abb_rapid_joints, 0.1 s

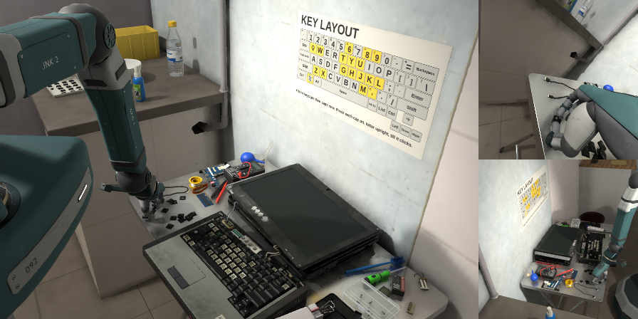R joints -84 83 88 -29 9, 96 555 -4, -9 4 -100, 23 97 1, 6, tips 18 31 106, 18 60 108, 7 43 69. Torso joints 753. Base. Camera 387 -313 695, -4 86 -51, 100 5 0
MoveAbsJ [-84.2,82.5,88.0,-28.6,9.2], vmax, fine, tool0;
g_MoveTo 5.5;
Set_thumb [17.8,31.1,106.4];
Set_index [18.0,59.9,108.1];
Set_middle [6.7,43.4,68.7];
Set_torso [752.9];
Set_base [0.0,0.0,0.0];

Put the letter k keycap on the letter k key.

MoveAbsJ [-84.2,81.8,88.7,-28.7,9.2], vmax, fine, tool0;
g_MoveTo 2.6;
Set_thumb [17.6,32.5,105.4];
Set_index [18.1,56.6,107.0];
Set_middle [6.7,43.3,68.6];
